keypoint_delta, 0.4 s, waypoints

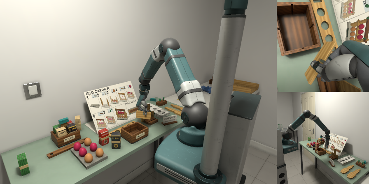R 65 562 1147, 56 82 -9, -79 56 24, 0, tips 38 56 117, 20 43 116, 5 43 114. Base. Camera 692, 0 34 94, 100 0 0

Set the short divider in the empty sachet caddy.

R479506465459496412469497426t491502500i500498498m500500500
